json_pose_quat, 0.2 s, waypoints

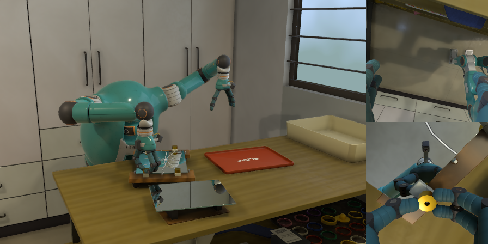R 589 -241 64, 1 -1 -100, 98 19 1, 16, tips 0 -18 129, 12 15 131, -12 14 130. L 270 450 171, -1 0 -100, 0 -100 0, 126, tips 0 75 145, 12 -74 147, -12 -74 147. Base. Camera 1816 -1011 640, -76 59 -26, 61 79 0
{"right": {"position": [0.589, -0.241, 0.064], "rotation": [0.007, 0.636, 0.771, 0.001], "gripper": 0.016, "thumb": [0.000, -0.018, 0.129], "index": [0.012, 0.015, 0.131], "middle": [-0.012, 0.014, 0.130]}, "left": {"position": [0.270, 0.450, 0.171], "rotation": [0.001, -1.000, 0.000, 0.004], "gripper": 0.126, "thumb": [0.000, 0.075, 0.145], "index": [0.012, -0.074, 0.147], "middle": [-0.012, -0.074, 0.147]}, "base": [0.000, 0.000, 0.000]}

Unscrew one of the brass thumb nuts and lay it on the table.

{"right": {"position": [0.589, -0.240, 0.063], "rotation": [0.004, 0.557, 0.830, -0.002], "gripper": 0.001, "index": [0.012, 0.014, 0.130], "middle": [-0.012, 0.014, 0.129]}}
